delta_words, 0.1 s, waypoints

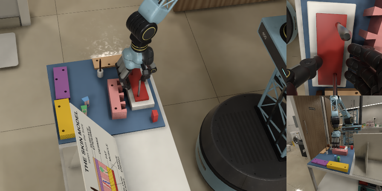R 68 1349 1117, -2 100 0, -97 -2 -24, 45, tips 0 -34 176, 30 34 178, 0 34 178, -30 34 178. Camera 2237, 6 79 61, 100 -7 0

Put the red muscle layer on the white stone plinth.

R left 43 up 24 near 28 tipnear 2 tipleft 4 open 20t500488500i500509500m500509500r500509500
